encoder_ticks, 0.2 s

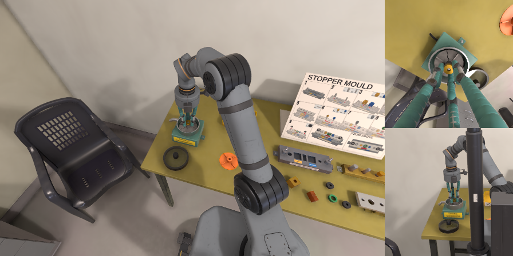R joints -25 -19 39 85 -18 66 -144, 502 362 942, 0 0 -100, -17 -98 0, 26. Torso joints 760. Base. Camera 11 190 1585, 58 18 -80, 29 -96 0
1758,1833,2493,3011,1843,2800,414,26,760,0,0,2048

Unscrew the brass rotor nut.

1756,1837,2495,3008,1843,2802,435,41,760,0,0,2048
